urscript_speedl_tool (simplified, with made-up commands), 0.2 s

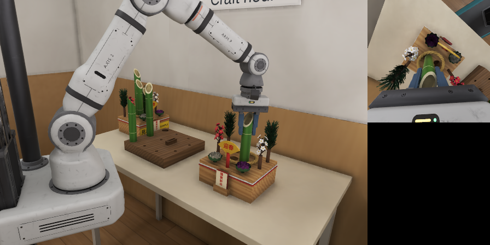R 218 305 840, -1 100 0, -100 -1 3, 32. Base. Camera 507, 0 31 95, 100 -1 0

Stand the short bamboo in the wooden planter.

speedl(in_tool([0.001, -0.003, 0.088, 0.00, 0.00, 0.00]), a=5)
rq_move(254)
set_base([0.000, 0.000, 0.00])
